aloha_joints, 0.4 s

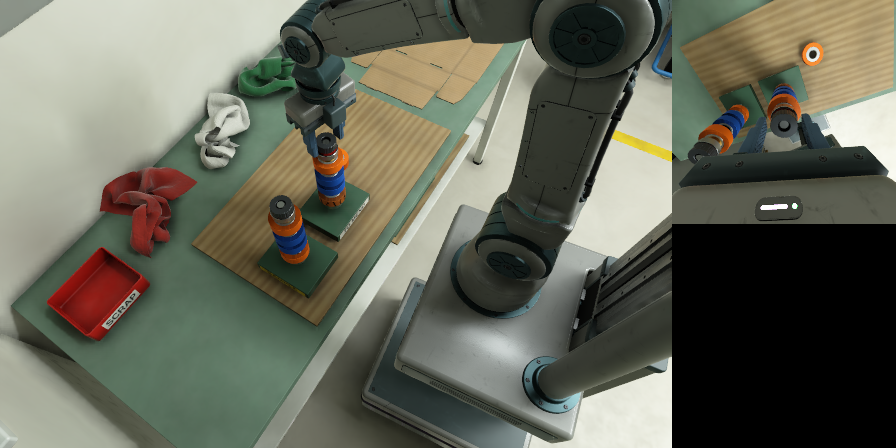R joints 4 1 -2 120 0 59 -163, 423 -41 1067, 0 0 -100, -39 -92 0, 50. Torso joints 509. Base. Camera 142 404 1693, 26 -42 -87, -89 -44 -6
[0.070, 0.021, -0.041, 2.094, -0.001, 1.024, -2.852, 0.45, 0.509, 0.000, 0.000, 0.000]

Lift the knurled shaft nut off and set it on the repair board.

[0.064, 0.022, -0.046, 2.093, -0.002, 1.025, -2.471, 0.45, 0.509, 0.000, 0.000, 0.000]
